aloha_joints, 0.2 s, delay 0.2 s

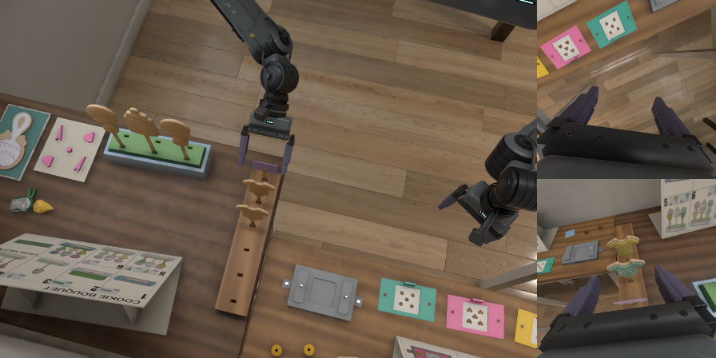R joints 38 68 -117 117 52 -33 -122, 365 -307 169, 80 10 -60, 12 -99 0, 94. L joints -3 13 -28 120 41 -112 143, 361 156 222, 3 -10 -99, -47 -88 7, 94. Torso joints 659. Base. Camera 767 -154 1194, -34 -12 -93, -34 94 1
[-0.055, 0.227, -0.490, 2.098, 0.718, -1.948, 2.504, 1.00, 0.657, 1.195, -2.040, 2.036, 0.910, -0.584, -2.122, 1.00, 0.659, 0.000, 0.000, 0.000]

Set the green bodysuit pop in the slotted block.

[-0.056, 0.227, -0.491, 2.099, 0.718, -1.948, 2.504, 1.00, 0.669, 1.131, -2.007, 1.944, 0.846, -0.603, -2.048, 1.00, 0.659, 0.000, 0.000, 0.000]
